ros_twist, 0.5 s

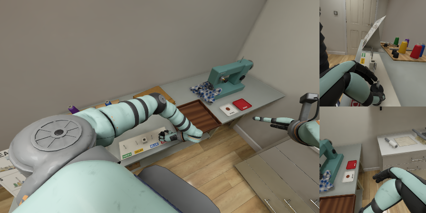R 470 -169 339, 45 59 -67, 49 -79 -36, 81, tips 13 -10 103, 18 89 104, 3 90 105. L 354 206 53, 28 73 -62, 93 -36 0, 29, tips 13 -18 105, 18 -59 105, 4 -60 105. Base. Head 32 47. Camera 84 41 682, 55 36 -76, 53 -85 -3

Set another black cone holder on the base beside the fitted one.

right_twist: {linear: {x: 0.000, y: 0.001, z: 0.000}, angular: {x: 0.00, y: 0.00, z: 0.00}}
right_gripper: {position: 0.081}
right_thumb: {thumb_x: 0.000, thumb_y: 0.000, thumb_z: 0.000}
right_index: {index_x: 0.000, index_y: 0.000, index_z: 0.000}
right_middle: {middle_x: 0.000, middle_y: 0.000, middle_z: 0.000}
left_twist: {linear: {x: -0.073, y: 0.148, z: 0.101}, angular: {x: -0.10, y: 0.07, z: 0.30}}
left_gripper: {position: 0.059}
left_thumb: {thumb_x: 0.000, thumb_y: 0.024, thumb_z: 0.000}
left_index: {index_x: 0.000, index_y: -0.028, index_z: 0.000}
left_middle: {middle_x: 0.000, middle_y: -0.025, middle_z: 0.000}
cmd_vel: {linear: {x: 0.000, y: 0.000}, angular: {z: 0.000}}
head: {pan: 0.00, tilt: 0.00}
